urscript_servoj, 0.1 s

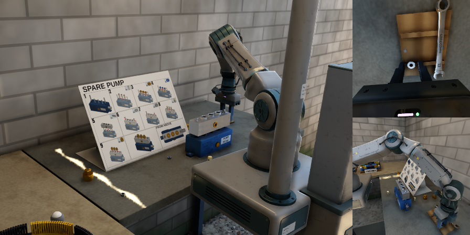R joints 15 64 -36 71 39 57 26, 590 -356 26, 0 0 -100, 99 13 0, 33. Torso joints 577. Base. Camera -537 845 587, 74 -59 -33, -61 -79 4
servoj([0.2562, 1.1191, -0.6266, 1.2368, 0.6748, 0.9919, 0.4621])
rq_move(178)
set_torso([0.577])
set_base([0.000, 0.000, 0.0000])

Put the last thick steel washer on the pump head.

servoj([0.2568, 1.1207, -0.6255, 1.2368, 0.6752, 0.9910, 0.4613])
rq_move(223)
set_base([0.000, 0.000, -0.0002])
